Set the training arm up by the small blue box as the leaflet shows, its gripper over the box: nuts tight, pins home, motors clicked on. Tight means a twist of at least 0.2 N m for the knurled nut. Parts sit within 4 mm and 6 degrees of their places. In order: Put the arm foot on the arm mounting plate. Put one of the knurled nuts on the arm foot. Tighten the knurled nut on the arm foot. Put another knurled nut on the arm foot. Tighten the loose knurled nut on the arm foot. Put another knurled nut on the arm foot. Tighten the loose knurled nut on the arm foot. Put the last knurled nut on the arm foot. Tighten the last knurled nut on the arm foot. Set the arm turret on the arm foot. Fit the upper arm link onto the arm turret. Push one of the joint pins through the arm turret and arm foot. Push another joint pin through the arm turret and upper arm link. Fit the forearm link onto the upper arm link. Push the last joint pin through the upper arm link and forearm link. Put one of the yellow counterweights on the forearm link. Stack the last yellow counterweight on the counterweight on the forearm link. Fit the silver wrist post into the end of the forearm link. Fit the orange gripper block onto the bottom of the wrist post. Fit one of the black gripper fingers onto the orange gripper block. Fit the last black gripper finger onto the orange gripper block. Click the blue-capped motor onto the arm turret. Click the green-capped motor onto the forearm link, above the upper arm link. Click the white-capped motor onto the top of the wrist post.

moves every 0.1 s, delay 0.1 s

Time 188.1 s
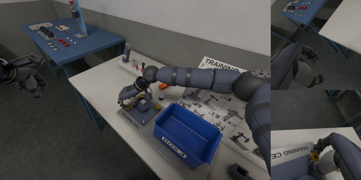C545 R489619338501600500401501513019t516529624i524563626m506565625r490542557l478542552e585551308 L407579324500600500540500408038t515480624i524427625m506427625r490460566l478461560e362548244 E502544

R502500502501531500500r500501499l500500499e500482499
R502501501501532500500e504506499
R501501502500534500500e503526501
R502500502500536500500e497534501
R502500502501542499500
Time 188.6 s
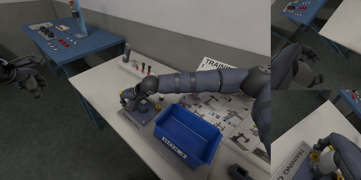C545 R489619337500600499426501567019t515529624i524563626m506565625r490542556l478542551e585556308 L407579324500600500540500408038t515480624i524427625m506427625r490460566l478461560e362549244 E502544

R502500502501548499500
R502500502501552499500
R502500501500553499500
R502500501500554499500e451503508
R502500501500553499500t499517495r500501500e451501505
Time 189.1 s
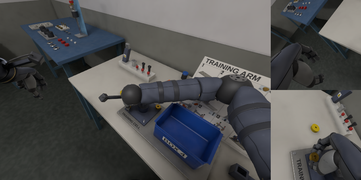C545 R489619338499600499510501600019t515529624i524562626m506564625r490542556l478542551e565562312 L407579324500600500540500408038t515480624i524427625m506427625r490460566l478461560e362548244 E502544

R502500500500546499500e457494503
R502500499500537499500e468492501
R502500499500522499500
R502500499
hold
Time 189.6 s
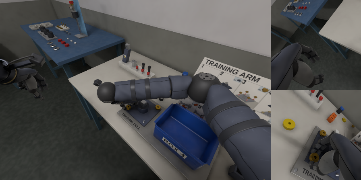C545 R489620338500600500569500572019t514528624i524562626m506564625r490543556l478542551e551561312 L408580323500600500540500408038t515480624i524427625m506427625r490460566l478461560e362549243 E502544

hold
Rt500514496i499494498m500494498
Rt500505499i500498499m500498499
Rt500499500i500501500m500501500
Rt500498500i500502500m500502500
Rt500497500i499503500m500503500
Rt499497500i500504500m500505500
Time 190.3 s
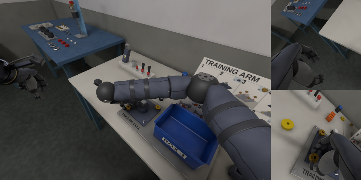C545 R490620338500600500569500572024t515525624i524564626m507565625r490543556l478542551e551561312 L407580324500600500540500408038t515480624i524427625m506427625r490460566l478461560e362549243 E502544

R500500500500500500500t500494500i500509500m500506500r500499502l500499501
Rt500496500i500507500r500498506l501498505
Rt500499500r500498504l500499504
Rr500499507l500499503
R500500499500498500500r500499505l501498503e501496500
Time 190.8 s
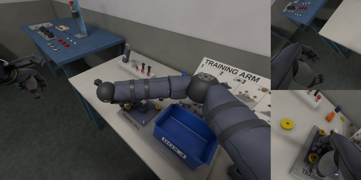C545 R490620338500600500569500572036t515521624i524572626m507572625r490541561l478540555e551561312 L407580324500600500540500408038t515480624i524427625m506427625r490460566l478461560e362549243 E502544

R500500500500487500500t500501500l501498503e509488501
R500500501500473500500
R501500501499460500500r500500501e533484501
R501500500499451500500l500501501
R501499500500447500500e545489495
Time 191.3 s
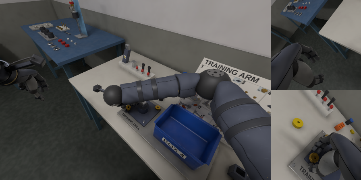C545 R490619338501600500529500596035t515522624i524572626m507572625r490540566l479538558e564553312 L407579323500600500540500408038t515480624i524427625m506427625r490460566l478461560e362549244 E502544

R500498500500446501500l500501501
R500499500500446501500l500500501e542490490
R500500500500448501500
R500500501499455501500
R500500501499463501500
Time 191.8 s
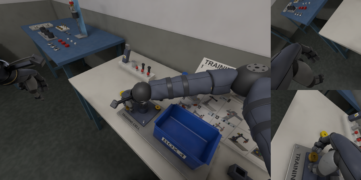C545 R489620338501600499430501572035t515522624i524572626m507572625r490540566l478539559e583550308 L407580324500600500540500408038t515480624i524427625m506427625r490460566l478461560e362549243 E502544

R500499501500467501500
R500499501500468501500
R500499501500469501500
R500499501500469501500e499527501
R500500501500467500500
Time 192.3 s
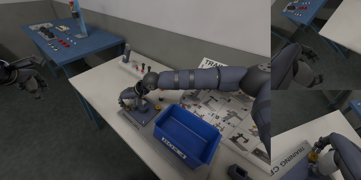C545 R489620338501600500403501525035t515522624i524572626m507572625r490540566l478539559e585554308 L407580324500600500540500408038t515480624i524427625m506427625r490460566l478461560e362549243 E502544

R500501500500463500500
R499500499500460500500
R499500499500455500500
R500500500500450500500
R500500500500448500500e449502509
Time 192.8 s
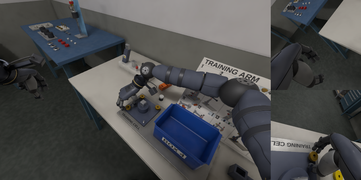C545 R489620338500600500413500451035t515522624i524572626m507572625r490540566l478539559e571565311 L407580324500600500540500408038t515480624i524427625m506427625r490460566l478461560e362549243 E502544

R500500500500447500500
R500500500500451499500
R500500499500459499500t500501500i500498500m500499500
R500499500501473499500t500505500i500494500m500495500
R501499501501488499500
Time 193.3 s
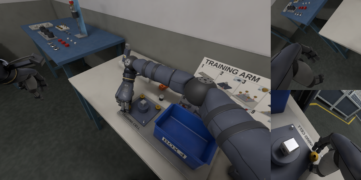C545 R489619338499600499483499401032t515523624i524570626m507570625r490540566l478539559e546564311 L407580324500600500540500408038t515480624i524427625m506427625r490460566l478461560e362549243 E502544

Rt500505500i500494500m500495500
Rt500505500i500494500m500495500
Rt500505500i500499500m500499500
Rt500505500i500499499
Rt501505498i499494498m500497498
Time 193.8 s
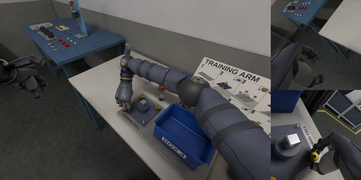C545 R489619338500600500486500401022t515529625i524567626m507567626r490540566l478539559e545564311 L407580324500600500540500408038t515480624i524427625m506427625r490460566l478461560e362549243 E502544

R500501500t501510497i499490498m499493498r500500497l501501498
Rt502516495i498487497m499489496
Rr500500497l501501497
R500500501500509500500t502517495r500500497e509498501
R500500501500523500500m500492497r500500497l500500498
R501501501501537500500r500500497l500500498
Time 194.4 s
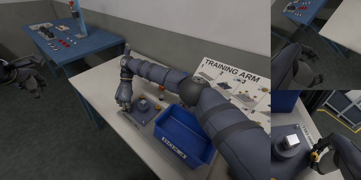C545 R489620338501600500471500404020t515530624i524565626m506564625r490540561l479540556e550564312 L407580324500600500540500408038t515480624i524427625m506427625r490460566l478461560e362549244 E502544

R501501501500548500500e554502499
R501500501500553500500r500500497l500501498
R500500501500554501500
R500500501501551501500e548493490
R500500501501546501500t501517495m500493498r500501498l500501498e536480492
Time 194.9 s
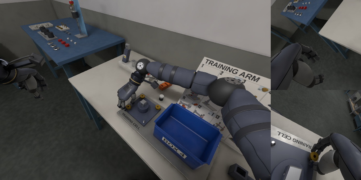C545 R489619338501600500409501459019t515529624i524565626m506564625r490540558l479541553e578563309 L407579324500600500540500408038t515480624i524427625m506427625r490460566l478461560e362549244 E502544

R500500501500542501500t501516495m500494498
R500500501500537501500t501517495m500494498e515473496
R500500501500532501500r499501499
R500501501500530500500
R500501500500531500500e499492500
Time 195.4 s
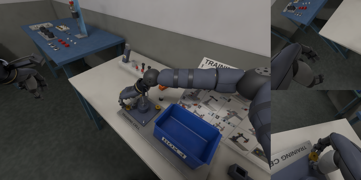C545 R489620338500600500404500529019t515529624i524564626m506563625r490542556l478542551e585549308 L407580324500600500540500408038t515480624i524427625m506427625r490460566l478461560e362549244 E502544

R499501500500533500500e502516500
R500501501500535500500e500531500 Le500501500
R500500501500539500500e493532502
R500501501500545499500
R500501501500550499500
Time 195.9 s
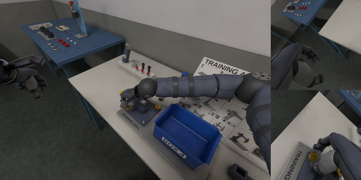C545 R489620338500600499443501582019t513529624i524563626m506563625r490542556l478542551e582560308 L407579324500600500540500408038t515480624i524427625m506427625r490460566l478461560e362549244 E502544

R500500502501553499500t504518495i499491497r500501500
R499500502500554499500e451503510
R500501502500554499500
R500500501500551499500e452502504
R500500501500544499500t506519494i498493498e460493502
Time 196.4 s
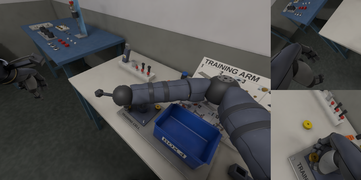C545 R489620338499600500536501593019t512528625i524562625m506563625r490542556l478542551e559564312 L407579324500600500540500408038t515480624i524427625m506427625r490460566l478461560e362549244 E502544

R500500501500532499500e469490501
R501500501500517499500
hold
hold
Rt506516496i499494498m500495498
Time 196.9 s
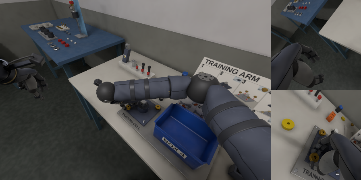C545 R489620338500600501569500572020t513528624i523562625m506564625r490542556l478542551e551561312 L407579324500600500540500408038t515480624i524427625m506427625r490460566l478461560e362549244 E502544

Rt502507498i500497499m500498499
Rt500499500i500501500m500501500
Rt499498500i500502500m500502500
R500500500t500498500i500504500m500503500
Rt500497500i500505500m500504500
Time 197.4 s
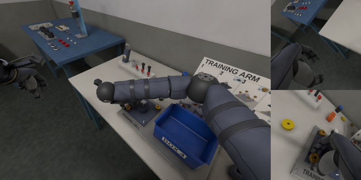C545 R489620338500600501569500572024t512525625i524563625m506565625r490542556l478542551e551561312 L407579324500600500540500408038t515480624i524427625m506427625r490460566l478461560e362549243 E502544

Rt502495500i500508500m500506500r500499502l500499501
Rt502496500i500506500r500498506l501497503
Rt502499500l501498505
Rr500499503l500499503
R500500500500499500500r500500502l500500502
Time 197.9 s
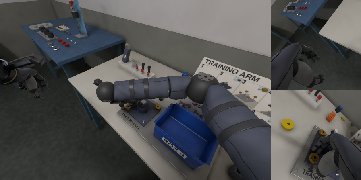C545 R489620338500600500569500572035t514521624i524572625m506571625r490540562l479539556e551561312 L407580324500600500540500408038t515480624i524427625m506427625r490460566l478461560e362549243 E502544

R500500500500488500500r500500502l500500502e508487501
R500500500500474500500e517477502
R501499500500461500500r500500502
R501500499499452500500r500500502l501500502
R501499500500448500500r500500502
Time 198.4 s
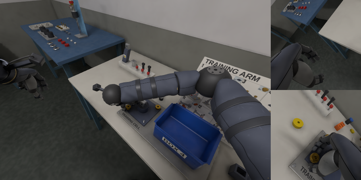C545 R489619338500600500530500595035t515522624i524572625m506571625r490540564l478539558e563553312 L407579324500600500540500408038t515480624i524427625m506427625r490460566l478461560e362548244 E502544

R501500500500447500500
R501499500500446501500l500500501
R500499500499447501500e539494489
R500499500499453501500
R500499501500461501500e513491495
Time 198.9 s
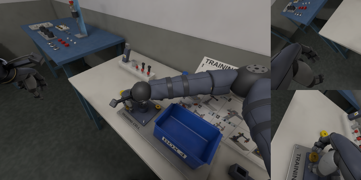C545 R489620338501600499431502572035t515522624i524572625m506571625r490540566l479539560e583550308 L407579324500600500540500408038t515480624i524427625m506427625r490460566l478461560e362549244 E502544

R500499501500466501500
R501500501500468501500
R501500501500469501500
R500499501500469501500e501525500
R500500501500467500500
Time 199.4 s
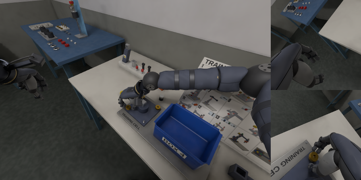C545 R489620338500600500402500519035t515522624i524572625m506571625r490540566l479539560e585554307 L407580324500600500540500408038t515480624i524427625m506427625r490460566l478461560e362549243 E502544

R500501500500463500500
R499500499500460500500
R500500499500456500500
R500500500500450500500
R500500500500447500500e448502509
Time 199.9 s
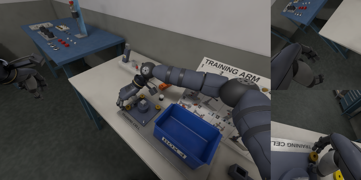C545 R489620338500600500418500443035t515522624i524572625m506571625r490540566l479539560e571565310 L407579324500600500540500408038t515480624i524427625m506427625r490460566l478461560e362549243 E502544

R499500500500447500500
R499500500500451499500
R500500500500459499500t500501500
R501499501501473499500t500505500i500495500m500495500
R501499501501488499500
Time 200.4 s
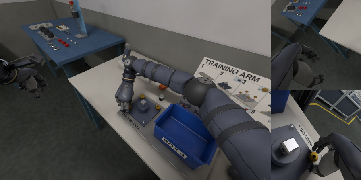C545 R489620338499600499480499402034t515522624i524572625m506571625r490540566l479539560e546564311 L407580324500600500540500408038t515480624i524427625m506427625r490460566l478461560e362549243 E502544

Rt500505500m500495500
Rt500505500i500495500m500495500
Rt500504500i500495500m500498500
Rt500505500i500499500m500501500
Rt501504499i499498499m500498499
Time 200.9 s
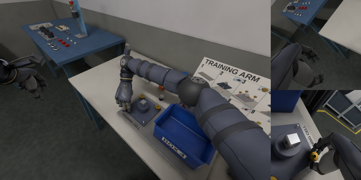C545 R489619338500600499486499401022t515528625i524566626m506566626r490540566l479539560e545564311 L407580324500600500540500408038t515480624i524427625m506427625r490460566l478461560e362549244 E502544

Rt501510497i499495498m500494498r500500498l500501498
Rt501511496i499493498m500492497r500500497l501500497
hold
R500500500500509500500t501511497i499493498m500493498r500500497l501501497e510498501
R500500500500523500500r500500497l501500498
R501500500500537500500t501512497l500500498
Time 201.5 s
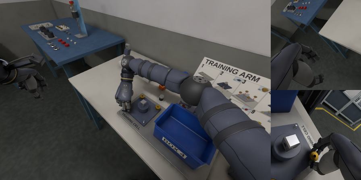C545 R489620338500600500470500405020t515530624i524565625m506565625r490540562l479540555e550564312 L407580324500600500540500408038t515480624i524427625m506427625r490460566l478461560e362549244 E502544

R501500500500547500500t501513497r500500497l500500498e554504498
R500500501501552500500t501512497l500500498
R500500501501553500500t502514496i499493498m499493497r500501497l500501498e554497492
R500500500500550501500t502515495i498492498m499492497l500501498
R500500501500545501500t502516495i498491498r500501498e536481492
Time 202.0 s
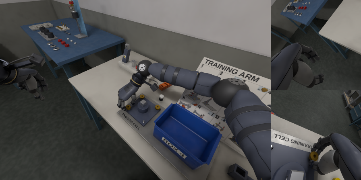C545 R489620338501600500403501475019t515530624i524565625m506564625r490541558l479541552e577564309 L407579324500600500540500408038t515480624i524427625m506427625r490460566l478461560e362549244 E502544

R499500501501542501500t501512497i499494499m500495499r500501498
R499500501501537501500l500501499
R499500501500533501500t501514496i499493498m500495498r499501499e506473498
R500500501500531500500t501517495i498493498m500494498r499502499
R500501501500531500500i498493498e502493499
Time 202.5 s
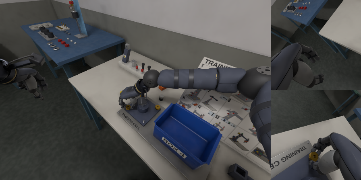C545 R489620338501600500406501534019t515529624i524564625m506563625r490542556l478542551e585549308 L407580324500600500540500408038t515480624i524427625m506427625r490460566l478461560e362549243 E502544

R499501500500534500500e503520500
R499500501500536500500t503517495m500494497e499534500
R500500502500540500500e491533502
R500500502500546500500
R499500502500551499500
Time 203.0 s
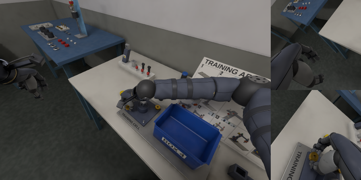C545 R489620338500600499452501588019t514529624i524564625m506563625r490543556l478542551e582562308 L407580324500600500540500408038t515480624i524427625m506427625r490460566l478461560e362549243 E502544

R499500502500553499500e456508511
R499500502501554499500e452502510
R500500502501554499500
R500500502500551499500e453502504
R500500501499544498500e458490503
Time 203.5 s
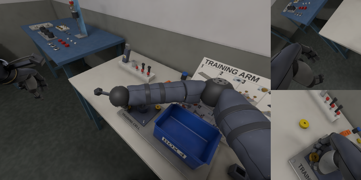C545 R489620338499600500546501589019t512529624i523563625m506563625r490543556l478542551e559565312 L407579324500600500540500408038t515480624i524427625m506427625r490460566l478461560e362549244 E502544

R500500501500531498500
R501500501500515499500t506519494m500494498
R501500501
R501500501499501499500
Rt507518495
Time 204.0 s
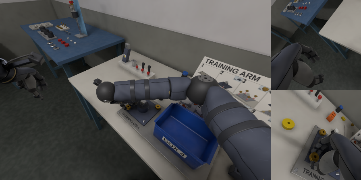C545 R489619338500600501569500573019t513529624i523563625m506564625r490543556l478542551e551563312 L407579324500600500540500408038t515480624i524427625m506427625r490460566l478461560e362548244 E502544

Rt504510498i499497499m500496499
Rt500501500i500499500m500499500
Rt499499500i500501500m500501500
Rt500498500i500503500m500503500
Rt501497500i500504500m500504500
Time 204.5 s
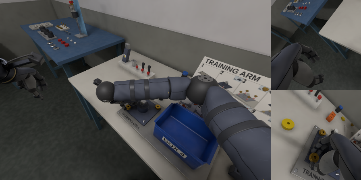C545 R489619338500600500569500572024t512525625i523565625m506566625r490543556l478542551e551563312 L407579324500600500540500408038t515480624i524427625m506427625r490460566l478461560e362548244 E502544

Rt501495500i500506500m500507500r500499502l500499501
Rt502495499i500505500m500505500r500498504l500498504
Rt502497500i500504500r501496505l501497504
Rt502500500r500498506l501499505
Rr500500504
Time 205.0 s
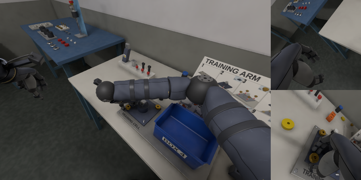C545 R489619338500600500569500572035t514521624i523571625m506571625r490540562l478539556e551563312 L407579324500600500540500408038t515480624i524427625m506427625r490460566l478461560e362548244 E502544

R500500500500493500500r500501503l500500503e505488501
R500500500500480500500r500500502e513478502
R501499500500466500500r500500502l500500502
R501500500499455500500r500500502
R501500500499449501500l501500501
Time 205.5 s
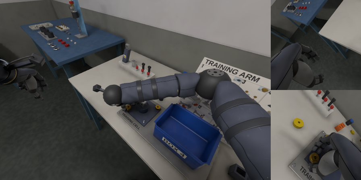C545 R489620338501600500528500596034t515522624i523571625m506571625r490541565l478539559e561556313 L407580324500600500540500408038t515480624i524427625m506427625r490460566l478461560e362549243 E502544

R501500500500447501500
R500499499500447501500e545492492
R500499499500447501500
R501499500500450501500
R501499501500458501500e519489493
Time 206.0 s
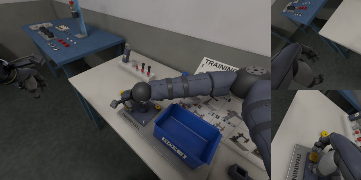C545 R489620338501600500430501571034t515522624i523571625m506571625r490541566l479539559e583553308 L407580324500600500540500408038t515480624i524427625m506427625r490460566l478461560e362549243 E502544

R500499501499465501500
R500499501499467501500
R500500501500468501500
R500500501500469500500
R500500501500469500500e497530501
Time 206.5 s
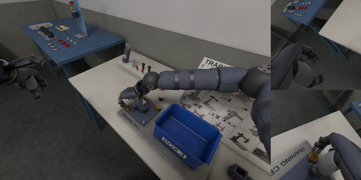C545 R489620338501600500403501524034t515522624i523571625m506571625r490541566l479539559e585552308 L407580324500600500540500408038t515480624i524427625m506427625r490460566l478461560e362549243 E502544

R500500500500465501500
R501501499500461501500
R500500500500457500500
R499500500500452499500
R499500500500448500500e449504510
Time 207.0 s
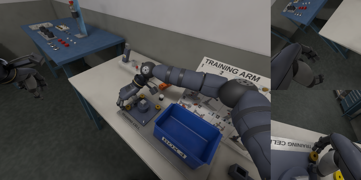C545 R489620338500600500414500450034t515522624i523571625m506571625r490541566l479539559e573565310 L407579324500600500540500408038t515480624i524427625m506427625r490460566l478461560e362549244 E502544

R500500500500447500500
R500500500500449499500
R500500500500456499500
R500500500501466499500t500505500i500496500m501495500e461492499
R501500500501482499500
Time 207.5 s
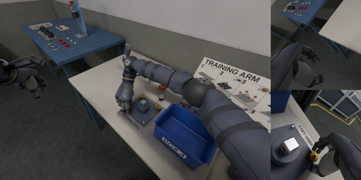C545 R489620338499600499485499401030t515524624i523569625m506569625r490541566l479539559e547564311 L407580324500600500540500408038t515480624i524427625m506427625r490460566l478461560e362549243 E502544

Rt500505500
R501500501t500505500i500496500m500495500
Rt500504500i500496500m500495500
Rt500504500m499500500
Rt500504499i500499500m500498499
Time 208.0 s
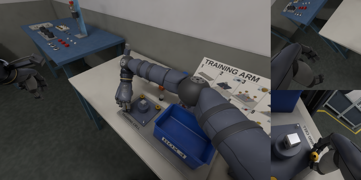C545 R489620338500600499486499401022t515529625i524566625m506566626r490541566l479539559e545564311 L407580324500600500540500408038t515480624i524427625m506427625r490460566l478461560e362549244 E502544

Rt501510497i499497499m499495498r500500498l500500498
Rt501512496i499495498m500493497r500500497
Ri499494498m500492497l501500497
R500500500500504500500r500500497
R500500500500517500500m500493498r500500497l501501497
R501500500501531500500
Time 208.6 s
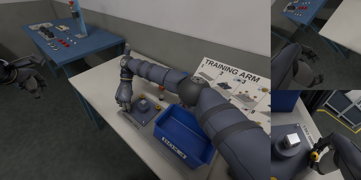C545 R489620338500600500480500402020t515530624i524566625m507565625r490540562l479539556e549565312 L407580324500600500540500408038t515480624i524427625m506427625r490460566l478461560e362549243 E502544

R501500500501543500500i499494499r500500497l500500498e549503501
R500500500500551500500t501512497m499493498l500500498
R500500500500554501500t501514496i499493498m499492497r500501497l500500498
R500500501500552501500t501515496i499493498l500501498e550495491
R500500501500547501500t501511497i499495499m500495498
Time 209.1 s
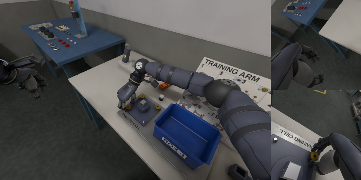C545 R489620338501600500408501461019t515530624i524565625m506564625r490541558l479540552e576565310 L407579324500600500540500408038t515480624i524427625m506427625r490460566l478461560e362549244 E502544

R500500501501543500500r499501498l500501499e530475493
R500500501501539500500t501513496i499494498m500494498l500501499
R499500501500535501500t500512497
R499500501500532501500t500514496i499493498r500501499
R500500500500532500500t501517495m500493498e502486499
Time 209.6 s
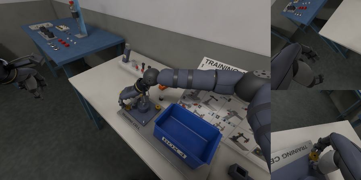C545 R489620338501600500403501525019t515529624i524564625m506563625r490542556l478541551e585551308 L407579324500600500540500408038t515480624i524427625m506427625r490460566l478461560e362549244 E502544

R500500500500534500500t501518495e502509500
R499500501500535500500m500493497r500501500e501529499
R499500502500538500500i498493498e494535501
R499500502500544500500
R499500502501550500500
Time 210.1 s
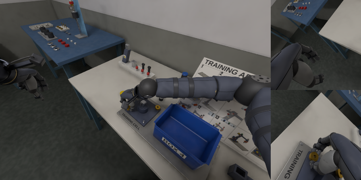C545 R489620338500600499439501580019t514529624i524564625m506563625r490543556l478541551e582563308 L407580324500600500540500408038t515480624i524427625m506427625r490460566l478461560e362549244 E502544

R499500502501553499500
R500500502500554499500e454505510
R500500502500554499500t504518495i499494499e451502508
R500500502500552499500e452499505
R500500501500545499500e456487504
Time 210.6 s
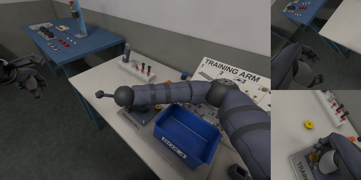C545 R489620338499600500533501594019t513529624i523563625m506563625r490543556l478541551e560566312 L407579324500600500540500408038t515480624i524427625m506427625r490460566l478461560e362548244 E502544

R501500501500535498500e466486502
R501500501500520498500
R501500501499507499500
Rt506518495i499495498
hold
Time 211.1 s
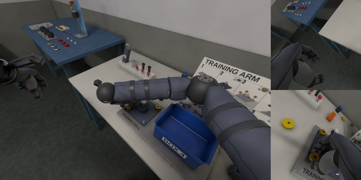C545 R489620338500600500569500573019t513529624i523563625m506563625r490543556l478541551e551563312 L407579324500600500540500408038t515480624i524427625m506427625r490460566l478461560e362549244 E502544

Rt504513497i499496499m500495499
Rt500504499i500499500m500499500
Rt499499500i500501500m500501500
Rt499498500i500502500m500502500
Rt500497500i500504500m500504500
